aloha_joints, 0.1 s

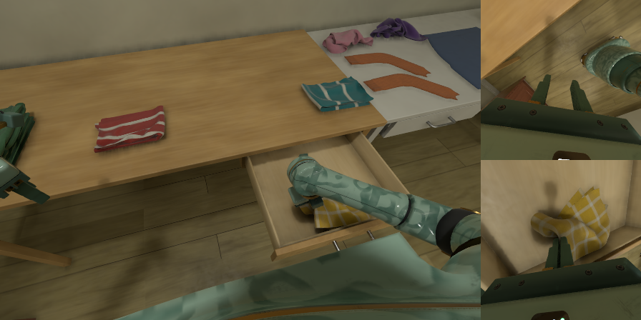R joints 15 41 -46 112 67 -131 95, 317 -307 778, 0 -38 -93, -1 -93 38, 2. L joints 80 69 -81 112 116 -106 31, 418 351 992, 0 1 -100, -71 -71 0, 39. Torso joints 370. Base. Head -15 56. Camera 123 -18 1394, 54 -14 -83, -26 -97 0
[1.401, 1.212, -1.413, 1.963, 2.029, -1.846, 0.543, 0.36, 0.256, 0.722, -0.797, 1.961, 1.172, -2.280, 1.657, 0.02, 0.370, 0.000, 0.000, 0.000, -0.262, 0.978]

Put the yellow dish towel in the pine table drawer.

[1.401, 1.212, -1.413, 1.963, 2.029, -1.846, 0.543, 0.36, 0.257, 0.712, -0.798, 1.958, 1.171, -2.273, 1.654, 0.00, 0.370, 0.000, 0.000, 0.000, -0.261, 0.978]
